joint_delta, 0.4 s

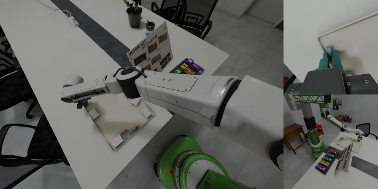R joints -3 58 -84 47 70 -58 64, 921 301 29, 6 27 -96, -24 -93 -28, 12. Torso joints 509. Base. Head -42 65. Camera 487 155 657, 31 -28 -91, -67 -74 0

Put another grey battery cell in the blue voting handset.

R666476498782405372593488 B500500500 E500499
